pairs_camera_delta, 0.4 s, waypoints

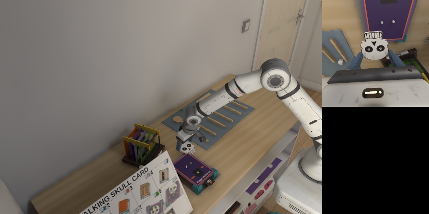R 118 187 1328, -12 67 73, -72 45 -53, 78. Base. Camera 1049, -5 -80 -59

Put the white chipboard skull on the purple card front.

position x=+8 y=+63 z=-32 rotation rx=-0.4 ry=-0.8 rz=-0.8 grip=-10 | base forward=+1 left=+0 turn_left=+0.0
